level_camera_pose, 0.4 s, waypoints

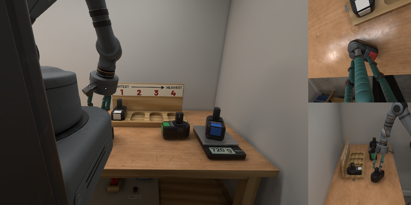R -237 250 576, -29 94 20, 88 17 45, 54. Base. Camera 363, 1 30 95, 100 -2 0
R441563394471594520588517545054 B500500500

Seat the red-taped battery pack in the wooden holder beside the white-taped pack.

R440563394472594520588517545014
